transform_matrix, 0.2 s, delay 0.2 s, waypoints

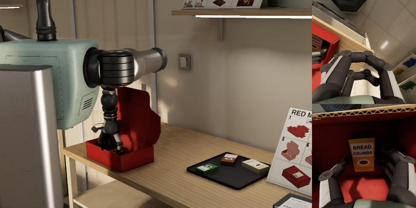R 499 9 32, 0 0 -100, 48 88 0, 76, tips 0 -45 145, 23 48 146, 0 48 146, -23 48 146. L 465 236 151, 0 1 -100, 1 100 1, 27, tips 0 -1 135, 23 20 91, 0 -46 146, -23 24 93. Base. Camera -1131 -804 685, 91 33 -24, 34 -94 -3
right matrix: -0.880 0.475 -0.001 0.499 0.475 0.880 0.002 0.009 0.001 0.001 -1.000 0.032; gripper: 0.076; thumb: 0.000 -0.045 0.145; index: 0.023 0.048 0.146; middle: 0.000 0.048 0.146; ring: -0.023 0.048 0.146
left matrix: -1.000 0.011 -0.004 0.465 0.011 1.000 0.007 0.236 0.004 0.007 -1.000 0.151; gripper: 0.027; thumb: 0.000 -0.001 0.135; index: 0.023 0.020 0.091; middle: 0.000 -0.046 0.146; ring: -0.023 0.024 0.093
base: 0.000 0.000 0.000

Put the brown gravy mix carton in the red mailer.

right matrix: -0.881 0.473 -0.004 0.487 0.473 0.881 0.002 -0.017 0.004 0.000 -1.000 0.102; gripper: 0.070; index: 0.023 0.044 0.146; middle: 0.000 0.044 0.146; ring: -0.023 0.044 0.146
left matrix: -1.000 0.012 -0.004 0.465 0.012 1.000 -0.003 0.236 0.004 -0.003 -1.000 0.152; thumb: 0.000 -0.002 0.135; index: 0.023 0.020 0.092; middle: 0.000 -0.045 0.147; ring: -0.023 0.024 0.092
